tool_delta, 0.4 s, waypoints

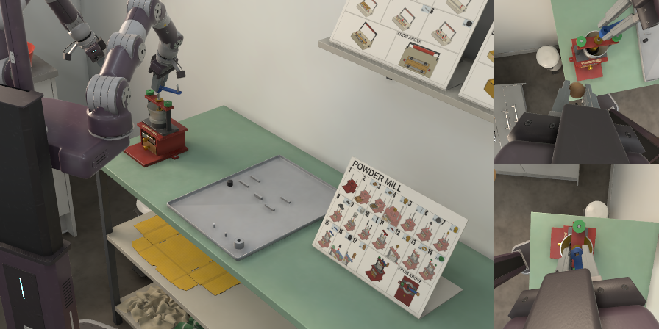R -312 1174 2455, -28 92 29, 59 -7 80, 23. L -483 1115 2455, 44 88 15, 33 0 -94, 27. Base. Camera 2276, 0 52 85, 100 0 0

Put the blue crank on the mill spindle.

R499498507499499500477 L500499500500499499473 B500500500
